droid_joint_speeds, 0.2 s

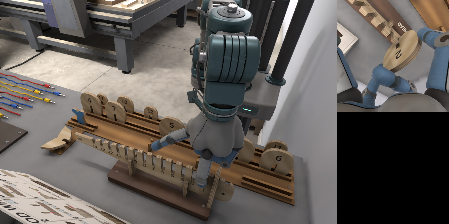R joints 35 -55 35 62 -2 82 -73, 639 73 175, 2 1 -100, -10 100 1, 83, tips 0 -126 136, 73 0 157, 0 -23 98, -33 0 160. Torso joints 583. Base. Camera 950 130 578, -69 -35 -63, -47 88 3

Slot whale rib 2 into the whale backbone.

[0.08, -0.11, 0.06, 0.18, 0.05, -0.24, -0.02, 0.48, 0.000, 0.000, 0.000, 0.000, 0.000, 0.000, 0.000, 0.000, 0.000, 0.000, 0.000, 0.000, 0.000, 0.000, 0.000, 0.00]
